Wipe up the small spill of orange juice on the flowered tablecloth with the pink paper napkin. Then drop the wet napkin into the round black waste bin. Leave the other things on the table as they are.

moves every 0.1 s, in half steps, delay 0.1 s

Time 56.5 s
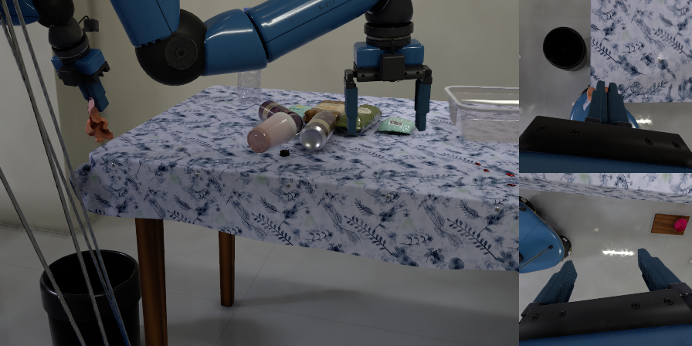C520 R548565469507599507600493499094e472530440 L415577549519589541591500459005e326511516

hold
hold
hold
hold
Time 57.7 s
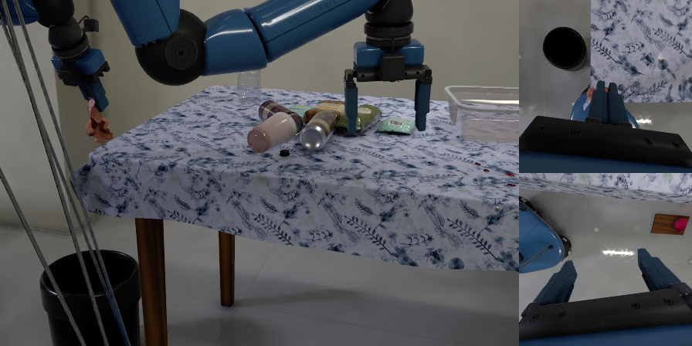C520 R548565469507599507600493499094e472530440 L415577549519589541591500459005e326511516

hold
hold
hold
hold
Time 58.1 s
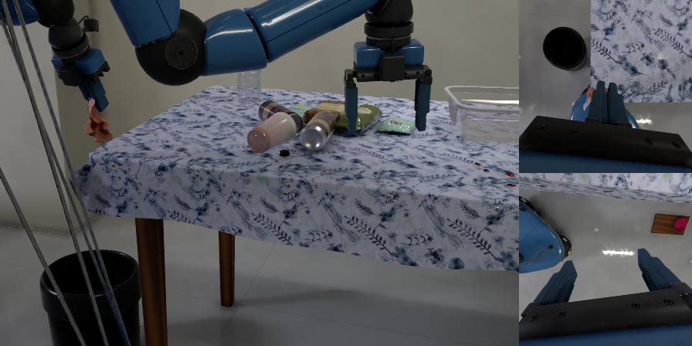C520 R548565469507599507600493499094e472530440 L415577549519589541591500459005e326511516

hold
hold
hold
hold
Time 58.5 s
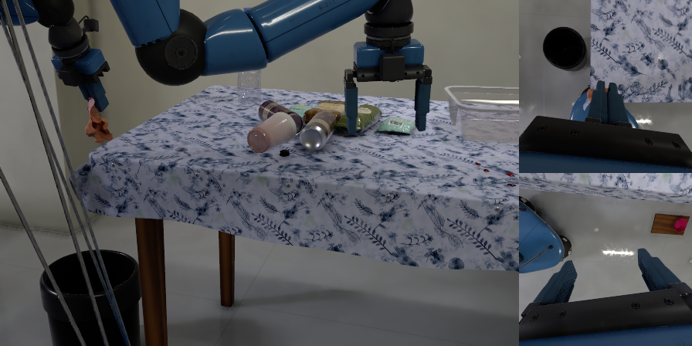C520 R548565469507599507600493499094e472530440 L415577549519589541591500459005e326511516

hold
hold
hold
hold
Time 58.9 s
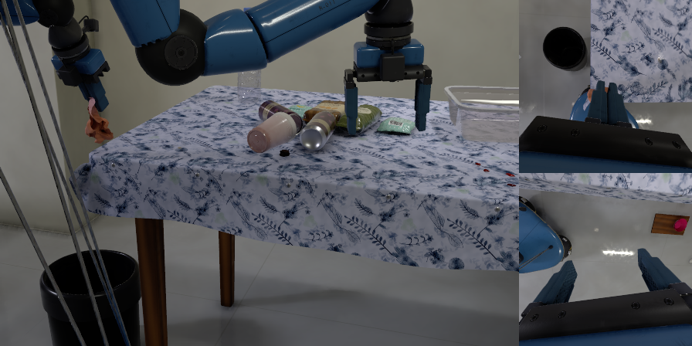C520 R548565469507599507600493499094e472530440 L415577549519589541591500459005e326511516

hold
L515510505
L535520509
L553530515
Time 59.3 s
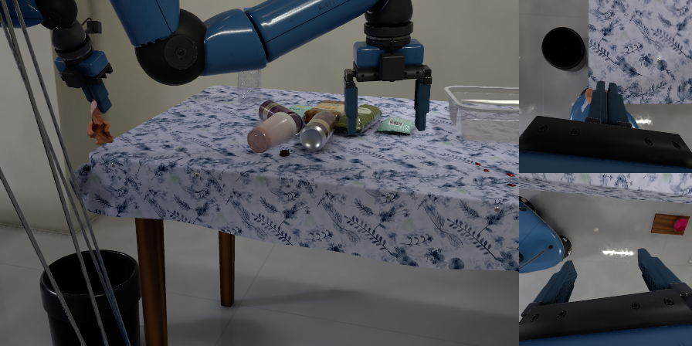C520 R548565469507599507600493499094e472530440 L419580550519589542591500459005e330514515

L567538521
L573542523
L574542522
L572542521
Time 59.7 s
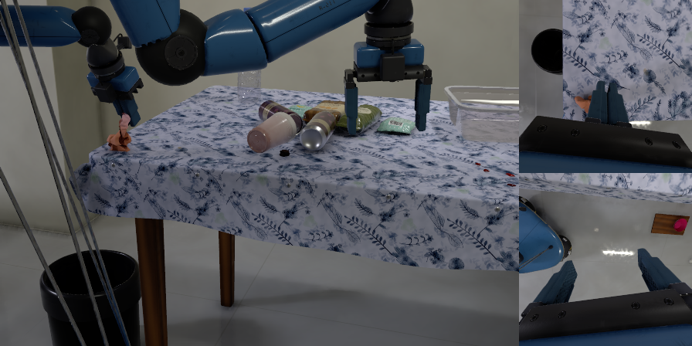C520 R548565469507599507600493499094e472530440 L435589555519589542591500459005e346525514

L566542518
L555540513
L545534507
L536520503
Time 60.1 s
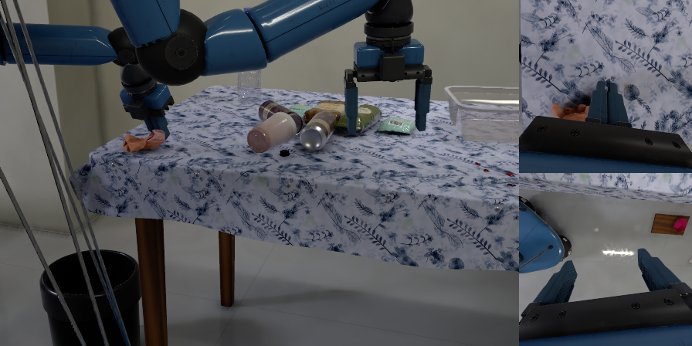C520 R548565469507599507600493499094e472530440 L448598558519589542591500459005e360531517

L528506501
L523500502
L522500501
L522500501
